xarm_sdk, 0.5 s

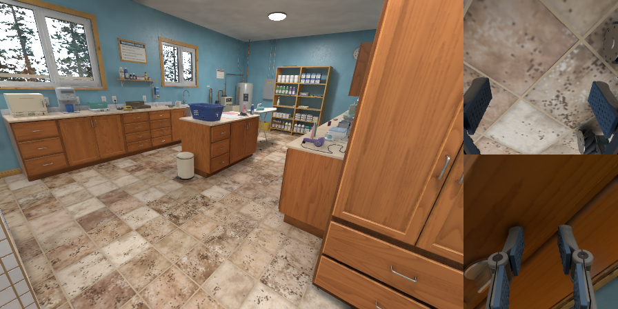R 472 -15 1048, 45 89 10, 59 -38 71, 36. L 254 410 305, -1 0 -100, -1 -100 0, 96. Base. Camera -1994 794 1384, 6 94 -34, 100 -5 4
right.set_servo_cartesian([472.3, -14.8, 1048.3, 82.1, -44.1, 158.8])
right.set_gripper_position(317)
left.set_servo_cartesian([253.7, 410.2, 305.1, -180.0, 0.4, -0.4])
left.set_gripper_position(850)
base.move(0.0, 0.0, 0.0)

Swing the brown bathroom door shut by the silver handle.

right.set_servo_cartesian([462.2, 99.7, 1047.5, 83.5, -58.9, 160.6])
left.set_servo_cartesian([253.6, 410.3, 304.9, -180.0, 0.4, -0.4])
base.move(0.0, -0.1, 0.0)
